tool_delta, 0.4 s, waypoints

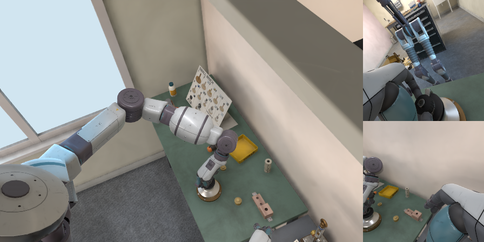R 51 1122 369, -30 88 37, 78 0 63, 119, tips 21 -14 152, 30 130 154, 6 130 155. L -70 1334 722, -1 100 0, 74 1 67, 19, tips 30 -31 133, 25 -84 135, 9 -56 79. Camera 1438, -11 77 63, 99 15 0

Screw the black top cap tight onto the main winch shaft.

R501500500t500500500 L504499500499500527485t495478491i504522489m500500500
